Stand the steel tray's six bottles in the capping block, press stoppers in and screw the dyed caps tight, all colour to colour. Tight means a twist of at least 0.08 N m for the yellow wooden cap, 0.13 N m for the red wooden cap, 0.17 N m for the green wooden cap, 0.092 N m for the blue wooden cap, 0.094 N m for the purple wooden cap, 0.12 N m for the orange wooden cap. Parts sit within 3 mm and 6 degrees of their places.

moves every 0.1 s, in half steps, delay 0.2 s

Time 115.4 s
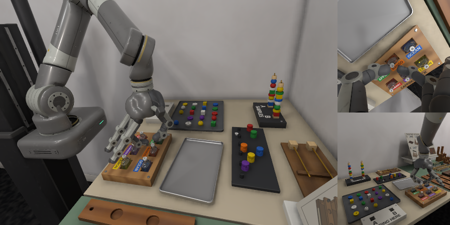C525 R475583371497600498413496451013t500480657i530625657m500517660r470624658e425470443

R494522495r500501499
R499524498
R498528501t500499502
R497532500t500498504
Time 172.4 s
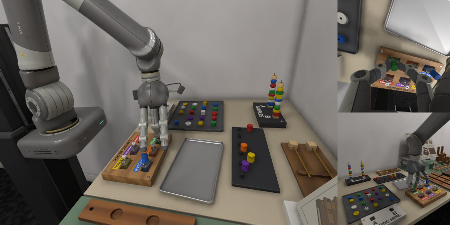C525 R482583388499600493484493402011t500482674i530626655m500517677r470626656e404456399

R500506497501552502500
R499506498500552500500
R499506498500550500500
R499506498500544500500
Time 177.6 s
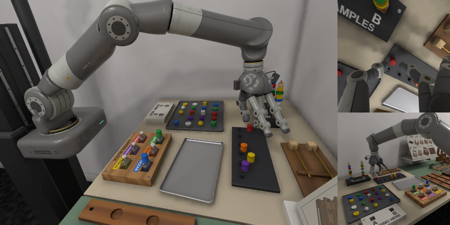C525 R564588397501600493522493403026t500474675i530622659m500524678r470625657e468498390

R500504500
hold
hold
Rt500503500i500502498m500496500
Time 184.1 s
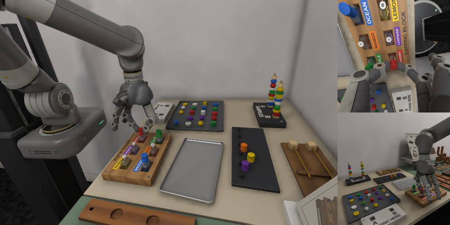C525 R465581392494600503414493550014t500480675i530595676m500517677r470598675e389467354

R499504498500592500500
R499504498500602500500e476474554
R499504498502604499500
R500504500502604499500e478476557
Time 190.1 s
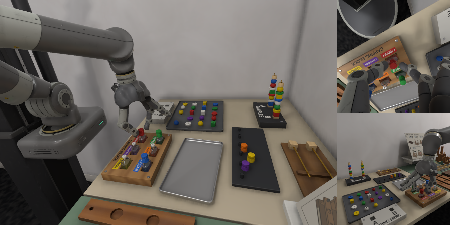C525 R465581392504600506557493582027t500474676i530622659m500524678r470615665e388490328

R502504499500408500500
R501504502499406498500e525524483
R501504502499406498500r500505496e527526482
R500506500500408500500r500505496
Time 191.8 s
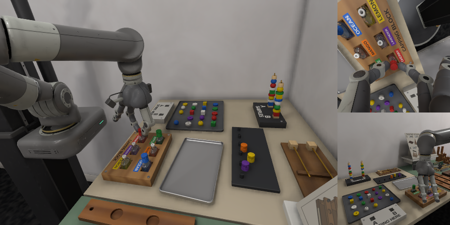C525 R465582392495600505430493571018t500479676i530621660m500520678r470622659e397499322

Rt500508497i500502498m500488496r500501499
Rt500519491i500499500m500471486r500498502
Rt500530484i500496503m500458474r500494505
Rt500530484i500494505m500457474r500492506
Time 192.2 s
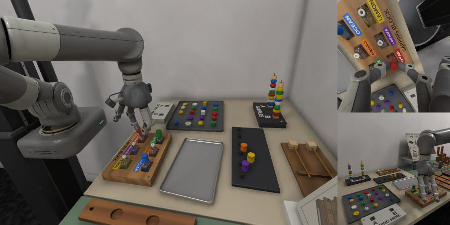C525 R465582392495600505430493571014t500480676i530619662m500518678r470621660e397499322

Rt500530485i500495504m500457474r500491506
Ri500496503r500494504
Ri500496502m500456474r500498501
Ri500497502
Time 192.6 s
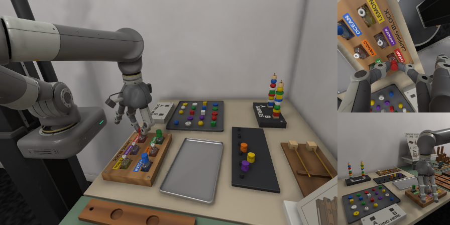C525 R465582392495600505430493571012t500482675i530612668m500517677r470607671e397499322

hold
Ri500511492r500507495
Ri500512491r500507495
hold
Ri500508493r500507495
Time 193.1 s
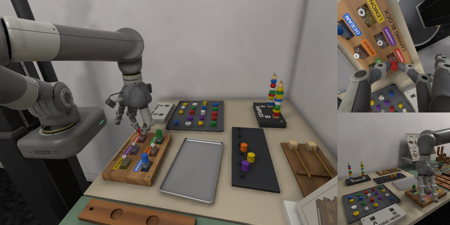C525 R465582392495600505430493571012t500482675i530613666m500517677r470604673e397499322

Ri500507493
hold
Ri500506494r500507495
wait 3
Ri500504496r500509494
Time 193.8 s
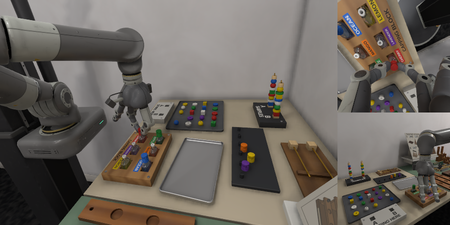C525 R465582392495600505430493571012t500482675i530623659m500517677r470606671e397499322

hold
Rr500509493
Rr500510492
Rr500509492
Rr500509493
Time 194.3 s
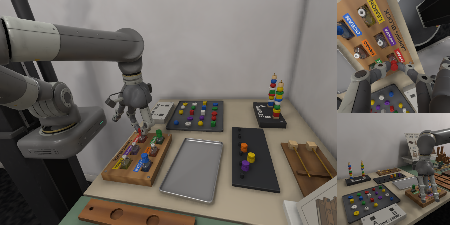C525 R465582392495600505430493571012t500482675i530623659m500517677r470613667e397499322

Rr500508493
Rr500508493
Rr500507493
hold
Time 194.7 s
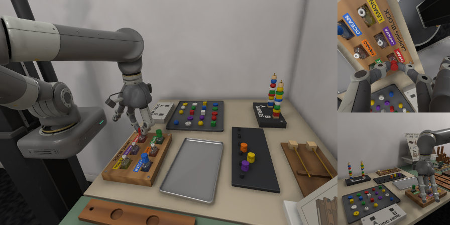C525 R465582392495600505430493571012t500482675i530623659m500517677r470621660e397499322

hold
Rr500506495
hold
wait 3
R500502500500516500500i500505495
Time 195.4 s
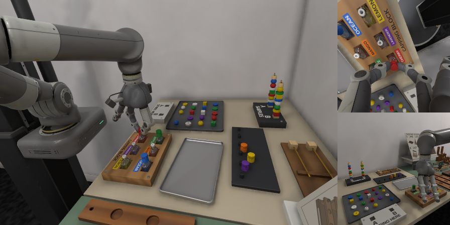C525 R465582392495600505430493571012t500482675i530623659m500517677r470625657e397499322

R500502500500536500500
R500502500500560500500
R500504500500582500500
R497504500500592500500e466466521
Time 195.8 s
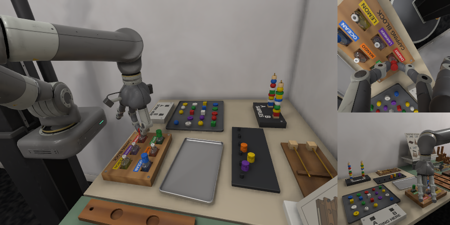C525 R465582392497600506452493587012t500482675i530624658m500517677r470625657e396498322

R497504500502594499500
R498504501500592500500
R500504500500590500500
R500504500500592500500
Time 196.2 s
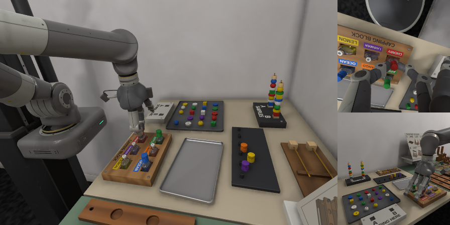C525 R465582392501600506520493598012t500482675i530624658m500517677r470625657e390492327

R497504500502592499500
R500504500502590499500
R500504500500590500500
R500504503500590500500e492470529
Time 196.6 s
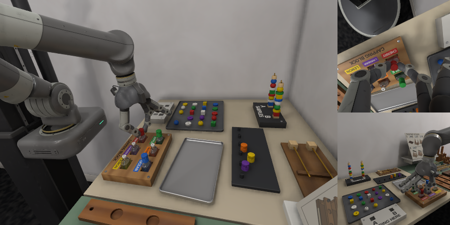C525 R465583392506600504578493562012t500482675i530624658m500517677r470625657e386486332

R500504503502592499500
R500504500502594499500
R501504502500596500500
R501506502500598500500
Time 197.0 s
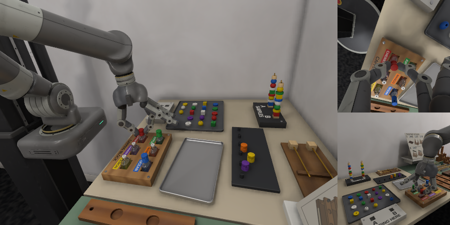C525 R465583392507600500600493496012t500482675i530624658m500517677r470625657e385478340

R501506502500600500500
R501506502502602499500
R503506500502598499500e508474540
R502506499500592500500
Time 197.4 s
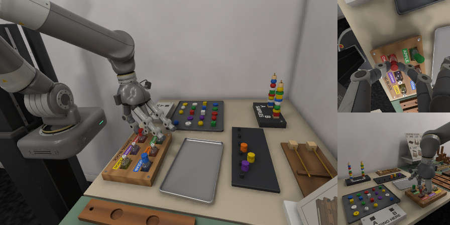C525 R465583392505600495569493428012t500482675i530624658m500517677r470625657e386469352

R502508499500582500500
R501508502500572500500
R502506499500564500500
R502506499500560500500e505488529
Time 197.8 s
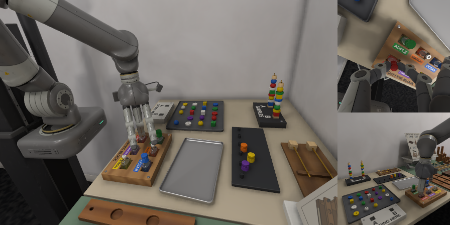C525 R465583392501600493512493401012t500482675i530624658m500517677r470625657e388463362

R502506499500556500500
R502506499502552499500
R500506500502550499500
R500506500500548500500
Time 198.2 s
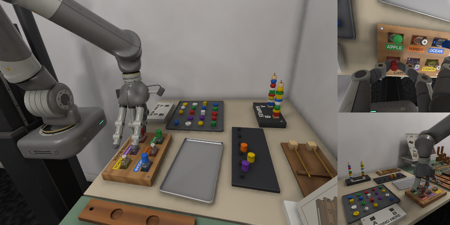C525 R465583392498600493470493405012t500482675i530624658m500518677r470625657e389460369

R502506499500542500500
R502506499500534500500
R502506499501524502500
R500506500
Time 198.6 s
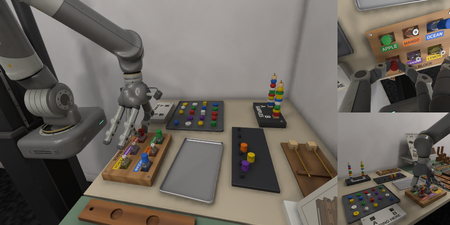C525 R465583392497600494442493419012t500482675i530624658m500517677r470625657e390458375

R500504500500494500500
R498502501502478499500
R500502500500468500500
R500500500500464500500
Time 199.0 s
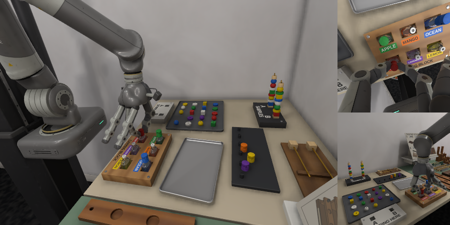C525 R465583392496600494445493417012t500482675i530624658m500517677r470625657e390459374

R500500500500472500500
hold
hold
R501502502500500500500
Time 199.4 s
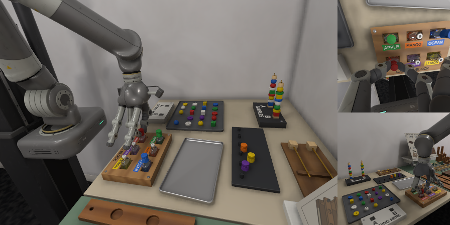C525 R465583392498600493462493408012t500482675i530624658m500517677r470625657e389460370

hold
Rt500515494i500502498m500476490r500501499
Rt500499500i500501500m500499500r500501500
R500500500t500498500m500501500
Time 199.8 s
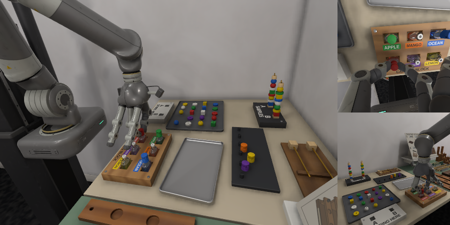C525 R465583392498600493462493408012t500482675i530624658m500518678r470625657e389460370

Rt500497500i500501499m500502500
R500500500t500497499i500499501m500503499r500499501
R500500500t500497499i500501500m500503499r500501500
R502494499i500499501
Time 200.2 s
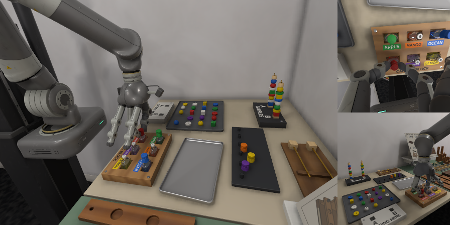C525 R465582392498600493462493408019t500479675i530624657m500521678r470625656e389460370

R504486499500498500500i500501500
R519476495500490500500t500498500
R541468488500478500500t500498501
R559476482501468502500t500498501r500501499e531496511
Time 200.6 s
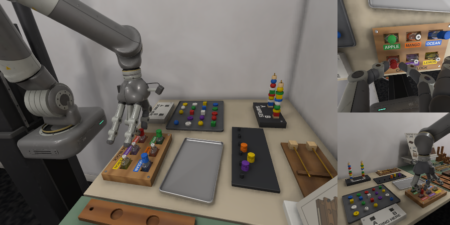C525 R467579392498600493465493407023t500477674i530623658m500523677r470624658e388461369

R567492482500464500500t500498501e546494518
R568502483499464498500m500501501e551504501
R568506480500464500500r500502498e553516477
R576508477500460500500e560528459
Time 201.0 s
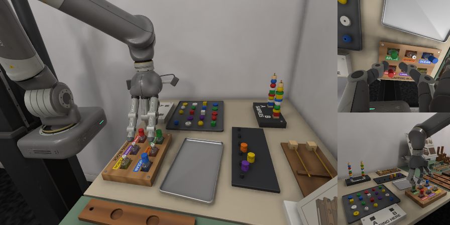C525 R481575388499600493490493401025t500475675i530624657m500523678r470623659e397460370

R585508476499456498500e564534451
R592508475499450498500e569542449
R604510471499444498500e575544460
R613512466499440498500
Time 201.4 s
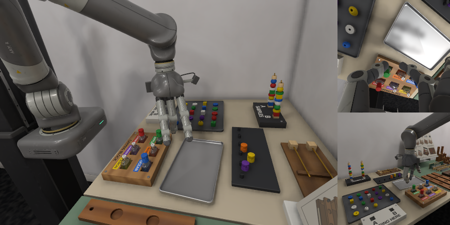C525 R499576383501600493524493403026t500475675i530624657m500524678r470623659e412469359

R617510466499438498500
R617510466500438497500
R616510467500438497500e577564479
R608508470500442497500e573564487
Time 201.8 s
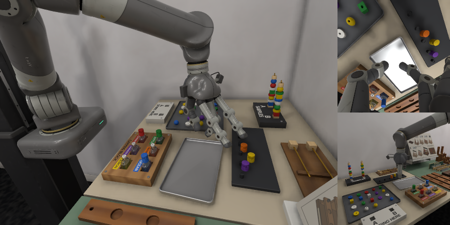C525 R525578375504600495565494425026t500475675i530624657m500524678r470623659e431481352

R595508473499450498500r500503497e563554500
R574506478498460497500e549542505
R547504486499474496500
R526502491500486497500
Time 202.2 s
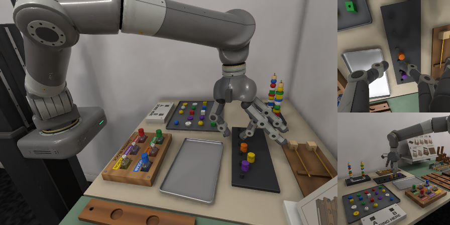C525 R545580370505600497589494455026t500475675i530624657m500524678r470623659e447494351

R510498497
R503500500
hold
hold
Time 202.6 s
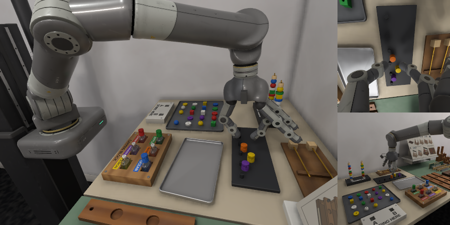C525 R549580369506600497592493461026t500475675i530624657m500524678r470622659e449496352

hold
R500510500500502500500
R500522500500504500500
R501534502500506500500
R500540503499506498500
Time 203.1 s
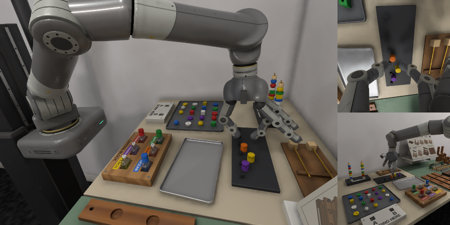C525 R549581368506600497591493460026t500475675i530624657m500524678r470622659e449497351

R498538501
R500528500
R500516500
R500506500
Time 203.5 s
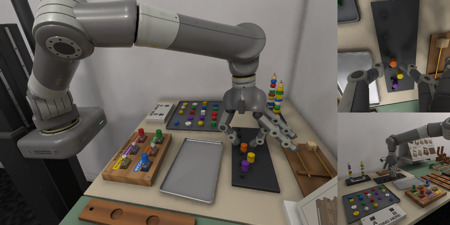C525 R549589369507600496590492457026t500475675i530624657m500524678r470622659e450499351

hold
hold
Rt500503501m500495500r500502498
Rt500504501m500494500
Rt500504500
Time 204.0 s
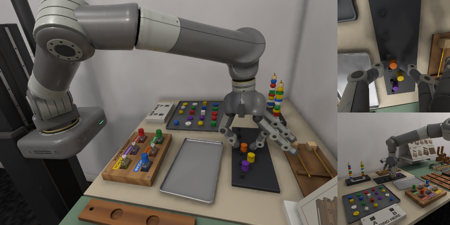C525 R549590369507600496590492457026t500475675i530624657m500524678r470622659e450499351

Rt500505500m500494500r500503497
Rt500506500m500494500
Rt500503499m500495498
Rt500509496i500495504m500485493r500501499
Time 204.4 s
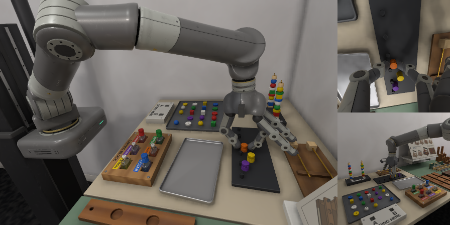C525 R549590369507600496590492457017t500478676i530624657m500519679r470621660e450499351

Rt500515493i500493506m500475488r500497503
Rt500518492i500492506m500473487r500493505
Ri500492506m500473487r500492506
Ri500492506r500492506
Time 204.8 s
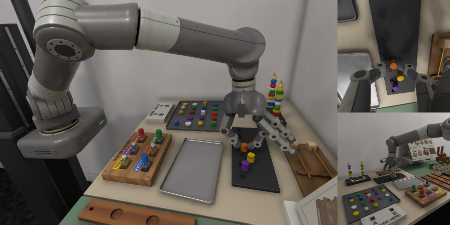C525 R549590369507600496590492457013t500480675i530620661m500517678r470619662e450499351

Ri500492505r500492505
Ri500492505r500492505
Ri500508494r500505496
Ri500510493r500510493
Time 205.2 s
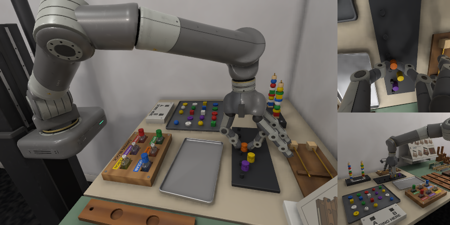C525 R549590369507600496590492457013t500480675i530610668m500517678r470608670e450499351

Ri500510493
Ri500508493r500510492
Ri500507495r500509493
Rr500509493
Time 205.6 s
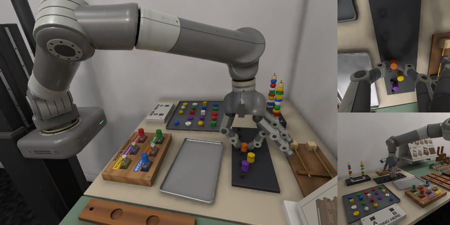C525 R549590369507600496590492457013t500480675i530618662m500517678r470616664e450499351

Ri500503498r500506495
hold
hold
hold
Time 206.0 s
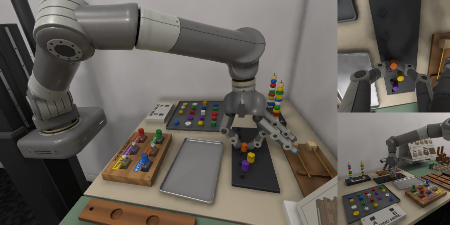C525 R549590369507600496590492457013t500480675i530625657m500517678r470626656e450499351

R498490501500498500500
R493474500500492500500
R478462501500476500500e473478491
R460460500500456500500e458472482
R439468499501432502500e441468472
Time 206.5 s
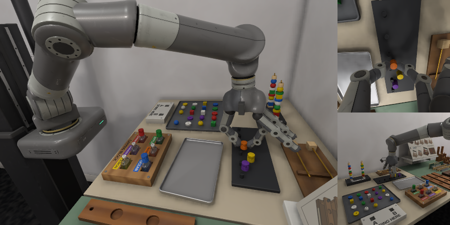C525 R548586369507600497592492462013t500480675i530625657m500517678r470626656e447497350

R424478503501412502500e430470468
R417486503501402502500e426476466
R414488503498398501500e427486460
R414488503500400503500e431494460
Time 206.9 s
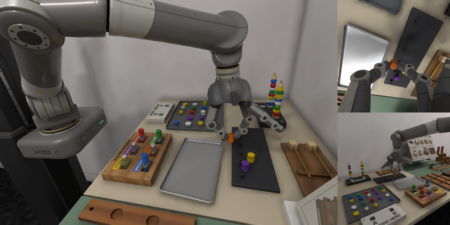C525 R534579369508600501598492517013t500480675i530625657m500517678r470626656e433490343

R416488502500404503500e434494467
R418488502501404502500e435494474
R417488503500404503500e439494479
R417490503500404503500e442494484
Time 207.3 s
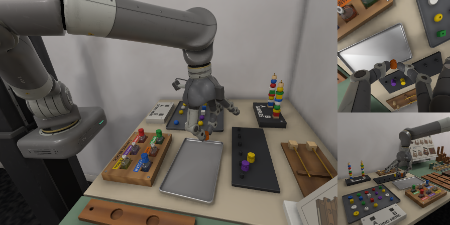C525 R515576370506600505559493580013t500480675i530625657m500517678r470626656e417489335

R420490504500404503500e443496485
R420488504500404503500e443498488
R418488505500402503500e443498491
R421490505500408503500e446498491
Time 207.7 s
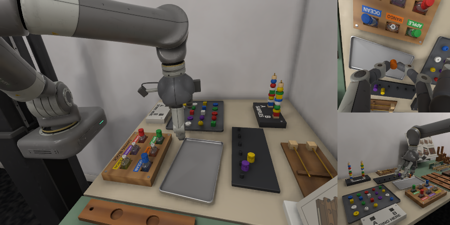C525 R497573371501600506489494599013t500480675i530625657m500517678r470626656e403488331

R434492503500424503500e455498494
R451494502501442504500e466498498
R468496502501462504500e480500500
R483498501500478503500
